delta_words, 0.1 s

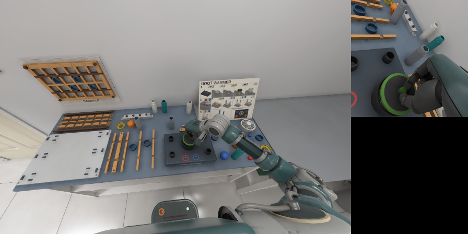R 79 577 322, -2 100 -1, -72 -1 70, 3, tips 16 31 124, 17 54 126, 7 44 67, -10 42 60, -21 41 54. Base. Camera 726, 0 78 62, 100 0 0

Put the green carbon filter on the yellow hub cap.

R right 1 down 11 away 5 tipnear 1 tipleft 3 close 3t500504499i501495499m500500500r500500499l500500500 B500500500
